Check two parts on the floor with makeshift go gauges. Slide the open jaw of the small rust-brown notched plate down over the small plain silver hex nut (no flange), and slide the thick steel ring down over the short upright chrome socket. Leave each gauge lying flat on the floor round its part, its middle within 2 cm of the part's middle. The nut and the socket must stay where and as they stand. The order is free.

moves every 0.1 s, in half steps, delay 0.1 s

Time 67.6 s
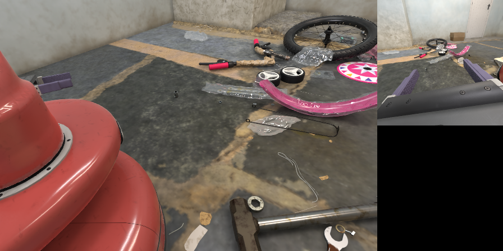C540 R411562386586507551551479416110e359471353

hold
R496506496
R488516492501502503494
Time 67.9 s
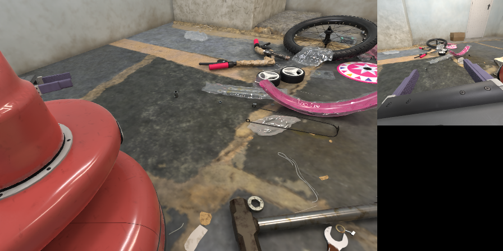C540 R411562386586507551551479416110e359471353

R479532485499506511500
R470546479499512520496
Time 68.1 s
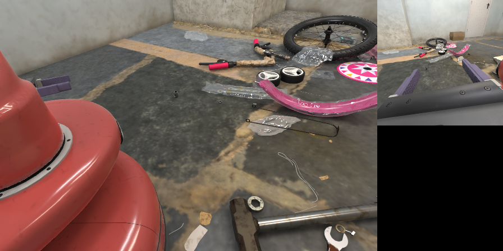C540 R409566384587510549550481415104e358473353

R468552475498518526500
R470552476498520530496
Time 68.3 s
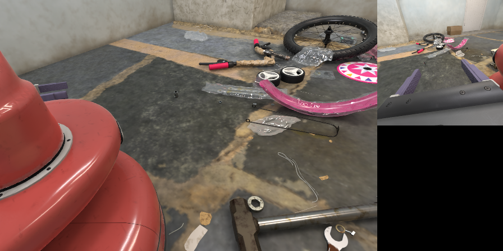C540 R405572382588518543546485412100e358474354

R470550476498520530500
R469550478498520530496
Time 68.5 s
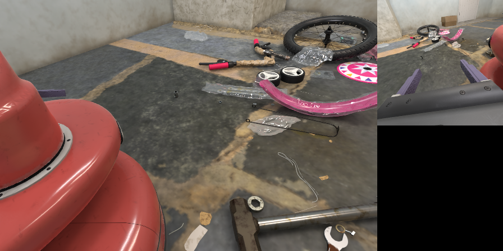C540 R403576380589526538542488410096e359474355

R470552479498522530500
R471552477498522530497
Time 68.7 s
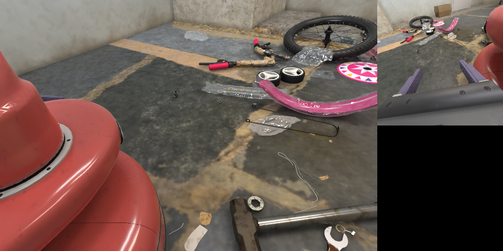C540 R399581377588536531536492407092e360474356

R471550477498520530500
R470550479497520532496
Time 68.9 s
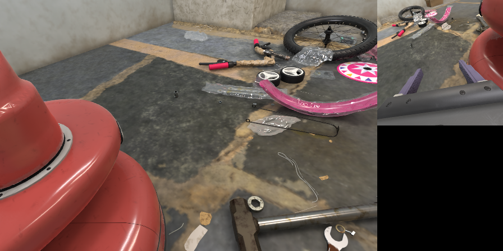C540 R396587375586546524529495404089e361474358

R473552478497520532500
R473554478500520531500
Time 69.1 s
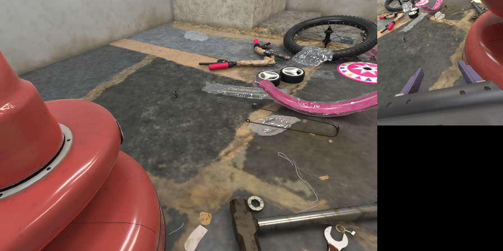C540 R393593372581556517522498402085e363474361

R472554479498520530500
R472556479498520530500
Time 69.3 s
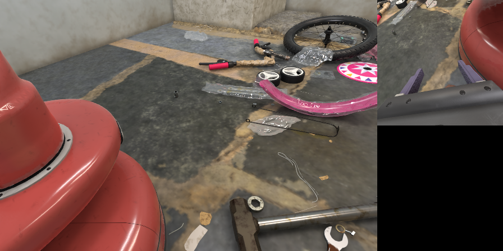C540 R389601369574567509513500401085e365476364

R472558479499518529500
R474562480498514521497
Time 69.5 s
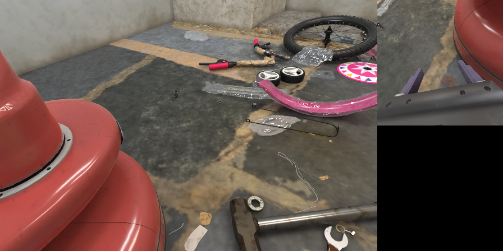C540 R386607367566575504506500400085e366478366

R481554484499510515500
R487540489
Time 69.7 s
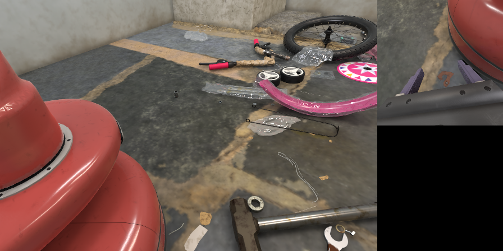C540 R383614365562578501501500400082e365482368

R493524496
R496514498
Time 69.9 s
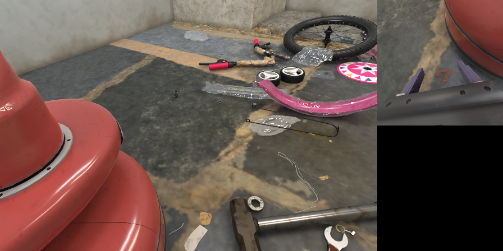C540 R383617364562579501501500400082e364485368

R500506500
hold
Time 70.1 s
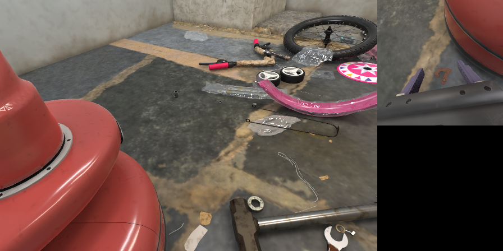C540 R382617364562579501501500400082e364485368

hold
hold
R500498500
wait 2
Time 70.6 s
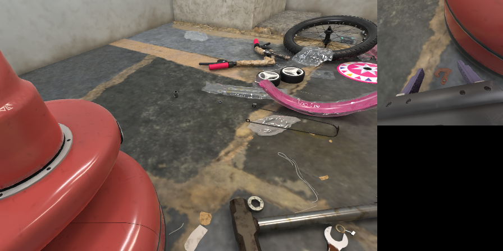C540 R382617364562579501501500400082e364485368

R500510500500500500497
R500524500500500500494
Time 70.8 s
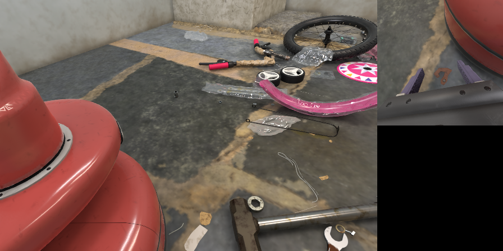C540 R382618364561579501501500400082e364485368

R502536501
R502542501
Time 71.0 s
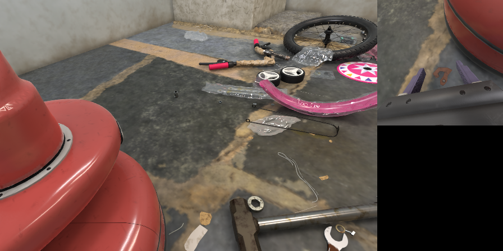C540 R382621364562579501501500400076e363488368

R501538498
R498528499
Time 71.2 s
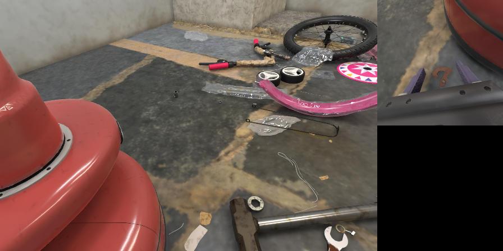C540 R383626364562579501501500400076e362492368

R500518500
R500510500
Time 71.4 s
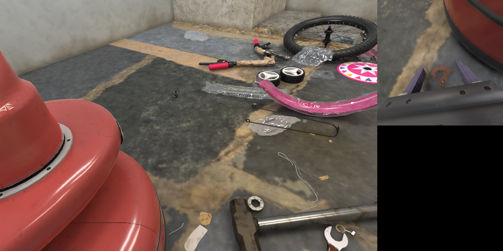C540 R383629364562579501501500400076e361496368

hold
hold
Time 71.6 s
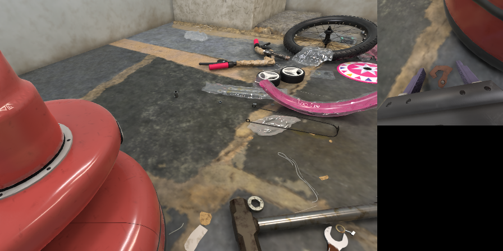C540 R383629364562579501501500400076e361497368

R500500500500500500473
hold
hold
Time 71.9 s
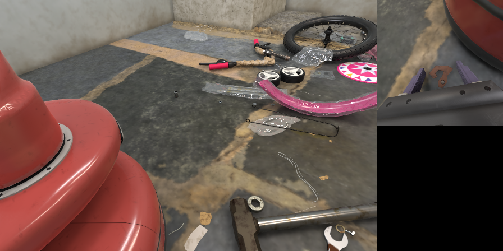C540 R383629365562579501501500400064e361497368

hold
hold
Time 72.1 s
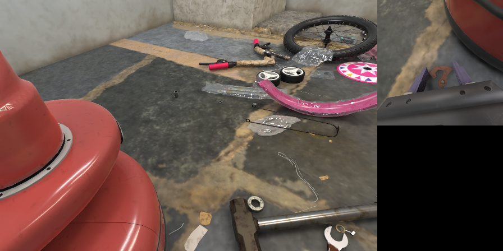C540 R383629365562579501501500400060e361497368

hold
R500486500
R504466502
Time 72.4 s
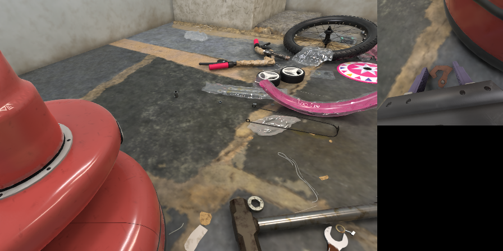C540 R383628364562579501501500400060e361496368

R516440508
R533424519
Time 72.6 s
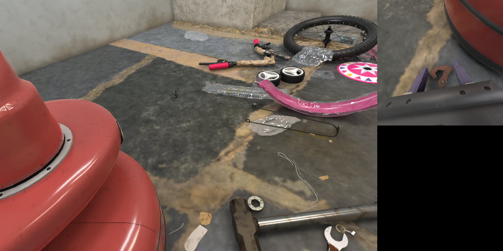C540 R383624365562579501501500400060e362494368

R559430534
R580450545
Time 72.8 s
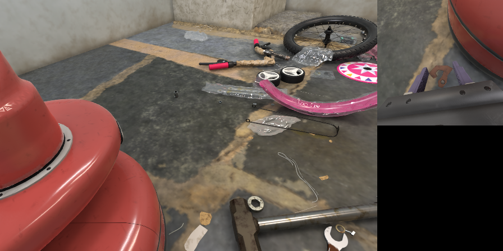C540 R390614369561579501501500400060e368482370

R592472548
R597486553
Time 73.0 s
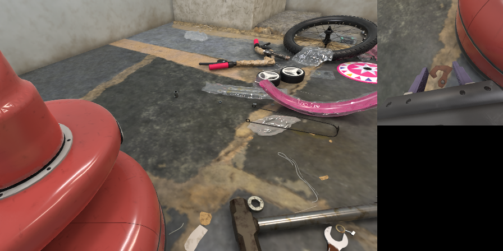C540 R397611373562579501501500400060e371479371

R597494553
R598498554
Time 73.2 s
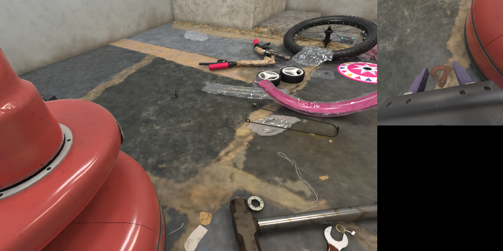C540 R411610380562579500501500400060e378477376

R597498553
R597498556500498500500
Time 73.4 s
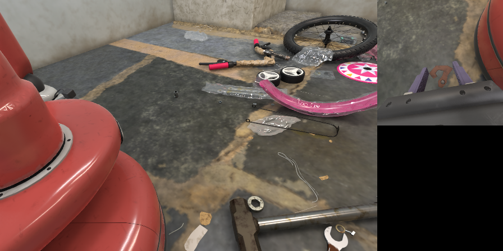C540 R419611384562579500501500400060e381477378

R597498556500494500500
R597498553500490500500
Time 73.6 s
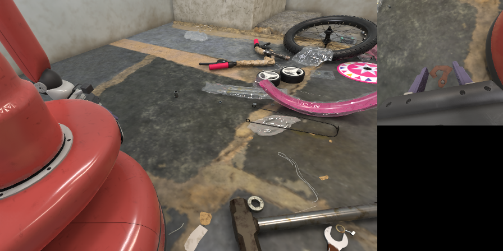C540 R429611391562579501502499400060e386477381

R597498553503488499500
R596498555503486499500
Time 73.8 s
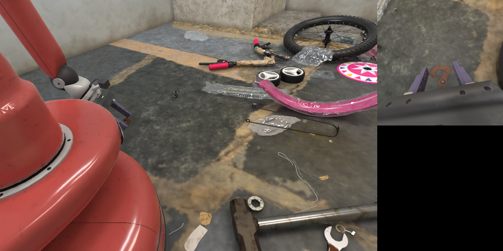C540 R440611396561579503506499400060e391478384

R596498555500486500500
R596496555500486500500
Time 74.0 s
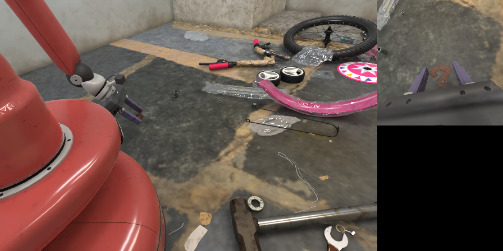C540 R453611404561579507513499401060e397480388

R596496555503488499500
R595496556503488499500
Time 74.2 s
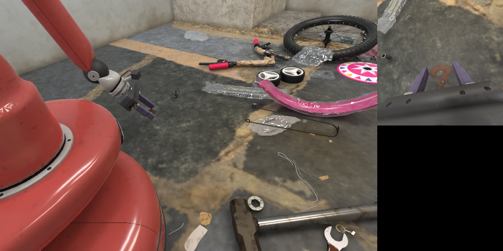C540 R461611408561579509516499401060e399481389

R596498555500486500500
R596498555500486500500e565520522
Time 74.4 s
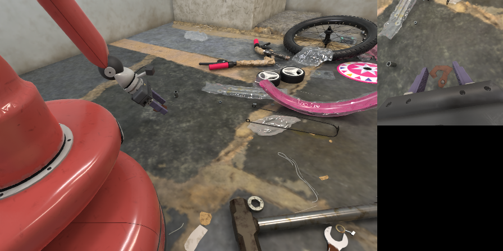C540 R475611416560579513522499403060e408484393

R597498553502486501500e578516519
R596496555502486501500
